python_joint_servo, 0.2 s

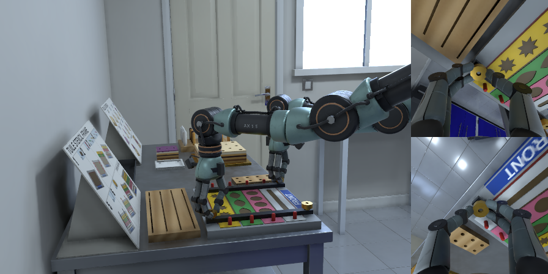R joints 39 -13 61 -10 -100 -79, 609 -129 59, 0 0 -100, 9 100 0, 20, tips 0 -18 145, 12 19 146, -12 18 146. L joints 54 -2 36 -2 -90 79, 666 219 59, 0 1 -100, -22 -98 -1, 19, tips 0 19 144, 12 -18 146, -12 -18 146. Torso joints 800. Base. Camera 170 1059 450, 51 -84 -20, -86 -51 -3
right.servo_j([0.684, -0.221, 1.062, -0.177, -1.749, -1.374])
right.gripper.move(0.020)
right.move_thumb(0.000, -0.018, 0.145)
right.move_index(0.012, 0.019, 0.146)
right.move_middle(-0.012, 0.018, 0.146)
left.servo_j([0.942, -0.035, 0.630, -0.028, -1.568, 1.380])
left.gripper.move(0.019)
left.move_thumb(0.000, 0.019, 0.144)
left.move_index(0.012, -0.018, 0.146)
left.move_middle(-0.012, -0.018, 0.146)
torso.move(0.800)
base.move(0.000, 0.000, 0.000)

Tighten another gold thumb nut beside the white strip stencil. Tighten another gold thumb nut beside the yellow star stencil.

right.servo_j([0.686, -0.222, 1.062, -0.172, -1.753, -0.855])
right.gripper.move(0.005)
right.move_thumb(0.000, 0.002, 0.136)
right.move_index(0.012, 0.003, 0.141)
right.move_middle(-0.012, 0.002, 0.140)
left.servo_j([0.940, -0.033, 0.635, -0.024, -1.573, 0.855])
left.gripper.move(0.004)
left.move_thumb(0.000, -0.005, 0.133)
left.move_index(0.012, 0.000, 0.138)
left.move_middle(-0.012, 0.003, 0.138)
